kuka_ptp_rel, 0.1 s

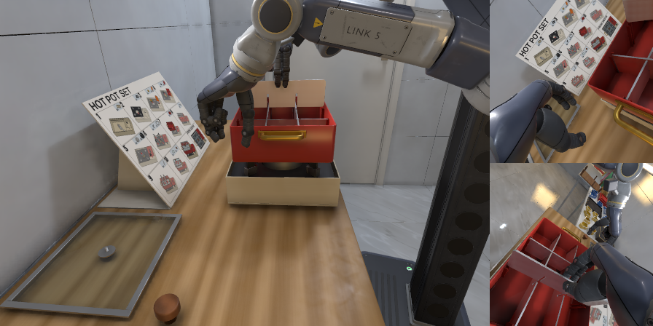R joints -4 53 -55 84 66 -80 -33, 373 161 262, 1 3 -100, -21 98 3, 0, tips 15 40 124, 23 52 125, 6 53 125, -10 43 56, -22 42 51. L joints 104 50 -83 102 66 -69 -25, 402 415 207, 0 0 -100, -97 26 0, 50, tips 15 -14 125, 24 -79 126, 6 -79 125, -10 -40 66, -21 -39 59. Torso joints 707. Base. Camera 176 883 399, 36 -83 -43, -93 -37 -5

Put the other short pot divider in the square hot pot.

R: PTP_REL {A1 0.09, A2 -0.23, A3 -0.09, A4 -0.02, A5 -0.11, A6 0.13, A7 -0.18}
R: GRIP(0.5)
